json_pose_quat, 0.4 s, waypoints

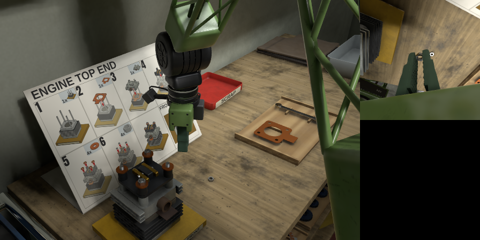R 657 -10 111, 0 0 -100, 84 -55 0, 12. Base. Camera 65 285 614, 76 -37 -54, -44 -90 -1
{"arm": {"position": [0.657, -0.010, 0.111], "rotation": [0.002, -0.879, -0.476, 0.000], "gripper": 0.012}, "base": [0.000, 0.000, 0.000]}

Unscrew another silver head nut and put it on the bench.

{"arm": {"position": [0.664, -0.026, 0.036], "rotation": [-0.003, -0.981, -0.193, 0.000], "gripper": 0.000}}
